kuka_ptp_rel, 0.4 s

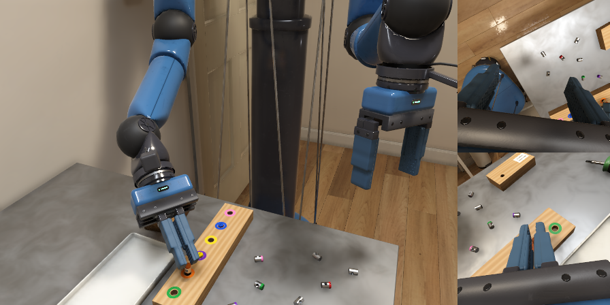R joints -8 12 63 53 -37 112, 620 -35 56, 61 57 -55, 68 -73 0, 9. L joints 4 7 109 1 -106 -139, 500 241 171, 17 0 -99, 69 -71 12, 94. Torso joints 780. Camera 995 141 464, -84 -23 -49, -25 97 -3

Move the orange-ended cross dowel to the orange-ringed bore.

R: PTP_REL {A1 0.82, A2 -0.02, A3 -3.37, A4 10.76, A5 1.93, A6 -10.99}
R: GRIP(7.6)
L: PTP_REL {A1 0.05, A2 0.02, A3 -0.05, A4 0.02, A5 0.02, A6 -0.03}
